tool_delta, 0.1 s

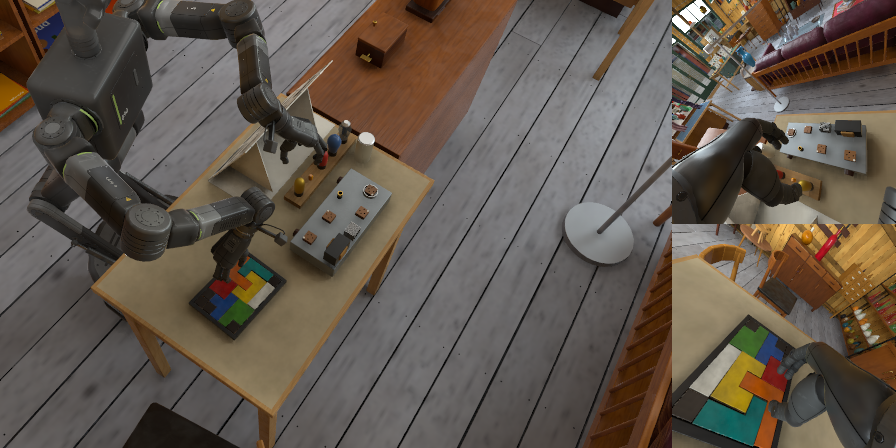R -128 1436 676, -2 100 0, -63 -2 -77, 39, tips 15 18 124, 24 73 126, 6 73 125, -10 42 57, -22 41 52. L 36 1183 872, 0 100 0, -99 0 -14, 61, tips 15 -9 124, 24 -85 125, 6 -85 126, -10 -41 66, -21 -39 59. Base. Camera 1495, 9 86 50, 99 -10 0

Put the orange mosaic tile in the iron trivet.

R452516464501501516528t500486500i500517500m500517500r500499506l501498506 L500501500500500500501t500500500i500500500m500500500r500500500l500500500 B500500500
